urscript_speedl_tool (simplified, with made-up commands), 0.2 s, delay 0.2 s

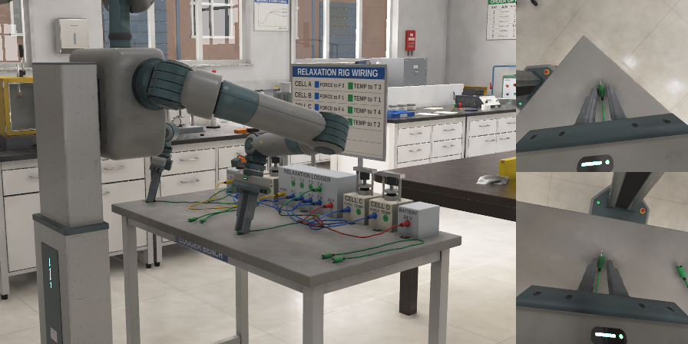R -52 523 2059, -20 97 -17, -63 0 78, 23. L -403 525 2530, -26 97 1, 4 0 100, 23. Base. Camera 542, 0 17 99, 100 1 0

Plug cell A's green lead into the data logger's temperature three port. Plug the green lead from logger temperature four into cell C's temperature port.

right: speedl(in_tool([0.000, 0.000, 0.000, 0.00, 0.00, 0.00]), a=5)
right: rq_move(254)
left: speedl(in_tool([0.000, 0.000, 0.000, 0.00, 0.00, 0.00]), a=5)
left: rq_move(254)
set_base([0.000, 0.000, 0.00])
